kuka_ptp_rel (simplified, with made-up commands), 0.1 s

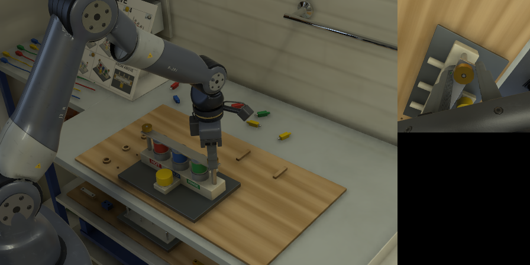R joints 2 42 86 0 51 -145, 532 -15 892, 1 1 -100, -61 -79 -1, 34. Torso joints 500. Base. Camera -160 -925 1768, 48 66 -57, 78 -62 -7

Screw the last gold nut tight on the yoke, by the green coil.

PTP_REL {A1 0.04, A2 0.07, A3 -0.18, A4 0.07, A5 0.28, A6 -0.34}
